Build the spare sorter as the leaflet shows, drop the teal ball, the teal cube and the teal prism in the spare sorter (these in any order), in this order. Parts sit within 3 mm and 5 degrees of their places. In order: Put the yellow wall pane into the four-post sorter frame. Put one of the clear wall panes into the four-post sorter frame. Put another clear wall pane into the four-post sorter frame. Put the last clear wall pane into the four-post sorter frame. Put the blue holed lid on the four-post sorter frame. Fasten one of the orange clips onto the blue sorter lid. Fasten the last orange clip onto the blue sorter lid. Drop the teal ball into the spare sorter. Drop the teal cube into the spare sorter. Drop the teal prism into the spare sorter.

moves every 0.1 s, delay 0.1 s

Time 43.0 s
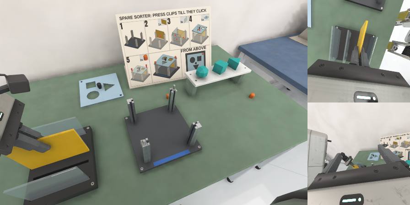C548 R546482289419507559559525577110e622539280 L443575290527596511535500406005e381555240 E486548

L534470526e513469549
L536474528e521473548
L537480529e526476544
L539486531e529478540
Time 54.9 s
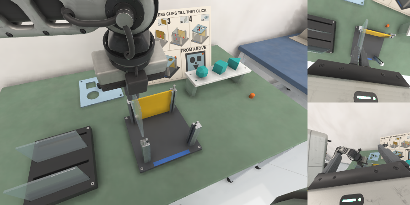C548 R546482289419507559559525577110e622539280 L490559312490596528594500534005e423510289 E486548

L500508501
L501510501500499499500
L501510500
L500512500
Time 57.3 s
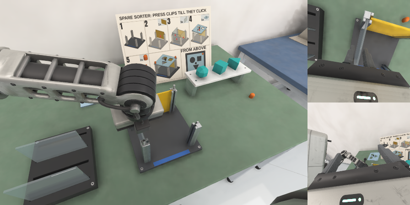C548 R546482289419507559559525577110e622539280 L490589312490596527594500535029e424527292 E486548

L498470500500501500500
L497468499500503500500
L491475498500507501500
L486485497500511500500
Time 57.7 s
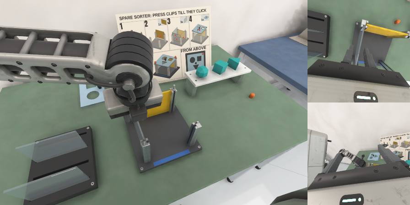C548 R546482289419507559559525577110e622539280 L489578312491596528595500532031e422521291 E486548

L481492496500515500500
L479496495500517500500
L478499495500517500500
L478500495500518500500e471499481
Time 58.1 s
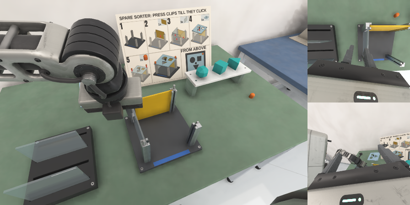C548 R546482289419507559558525577110e622539280 L480574310498596529600500509031e411519286 E486548

L478500495500518500500
L478501494500518500500
L477502494500518500500
L477502494500518500500
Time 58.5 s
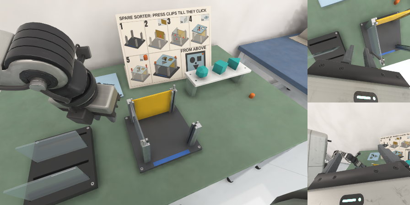C548 R546482289419507559558525577110e622539280 L470575307506596529598499481031e398520276 E486548

L478502494500517500500
L478502495500517500500
L478502494500518501500
L478502494500518501500
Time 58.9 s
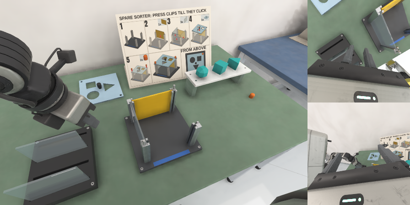C548 R546482289419507559558525577110e622539280 L460576305514596526590499456031e387523264 E486548

L478502494500518500500
L478503494500518500500
L477503494500518500500
L477503494500518500500
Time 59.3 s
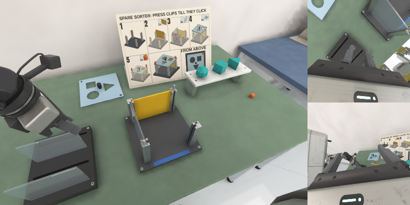C548 R546482289419507559558525577110e622539280 L450577302520596522574500433031e380525252 E486548

L477503494500518500500e491501475
L477503494500518500500e494499478
L477504493500518501500
L479504494501517501500
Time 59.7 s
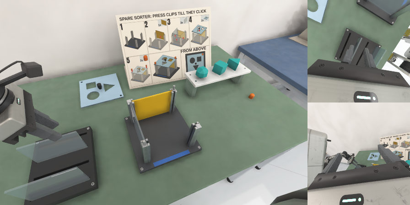C548 R546483289419507559559525577110e621540280 L439579299526596515550500413031e375526238 E486548

L482506495500514500500
L486511496500510500500
L493519498500506500500
L498526500
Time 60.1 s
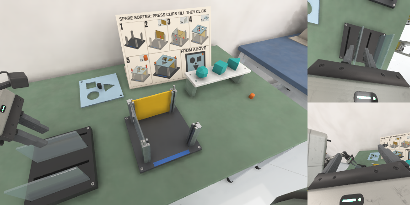C548 R546483289419507559559525577110e621540280 L433584297528595511535500406031e374528234 E486548

L500526500
L500521500
L500511500
hold
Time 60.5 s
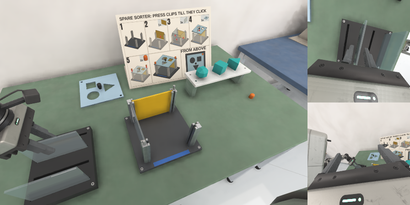C548 R546483289419507559559525577110e621539280 L433593297528595510535500406031e374531234 E486548

hold
L500500500
hold
hold
L500500500500500500470
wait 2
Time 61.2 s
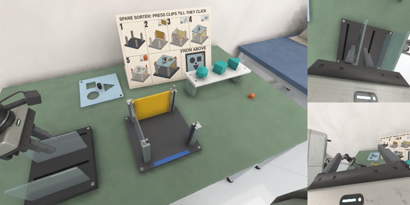C548 R546483289419507559559525577110e621539280 L433593297528595511535500406007e374531234 E486548

hold
L500495500
L500486500
L500478500
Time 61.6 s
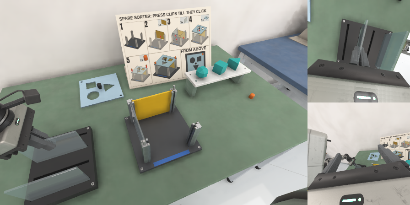C548 R546483289419507559559525577110e622539280 L433590297528595510535500406005e374530234 E486548

L501473500
L501478500
L500489500
hold
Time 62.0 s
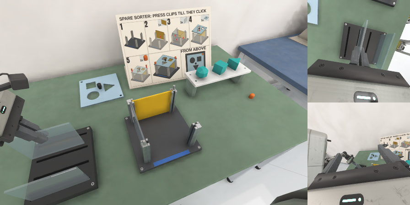C548 R546483289419507559559525577110e621540280 L433581297528595511535500406005e374528234 E486548

hold
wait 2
L508495502500496500500
L517489505500492500500
L526482509500488500500e506490523
